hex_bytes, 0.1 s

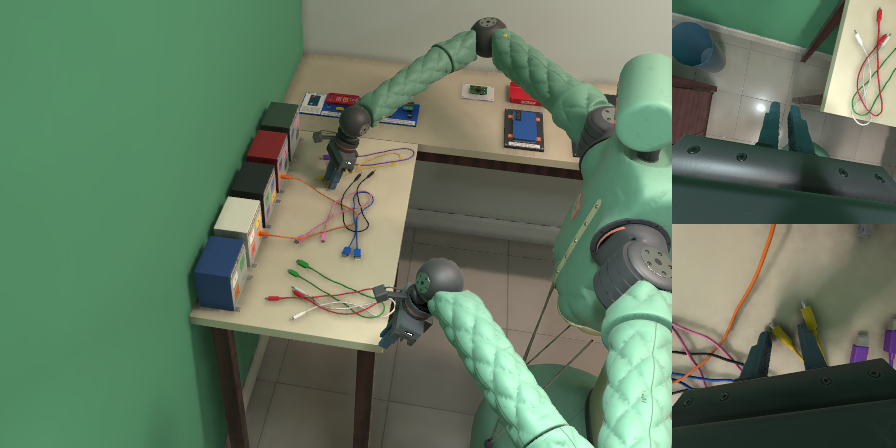R -3 1351 1640, -32 94 -10, -30 0 95, 34. L 113 1167 916, -42 90 8, 18 0 98, 12. Base. Camera 1366, 1 68 73, 100 -1 0

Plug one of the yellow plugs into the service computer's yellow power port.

800800800800800800F90800800800800800800E48800800800
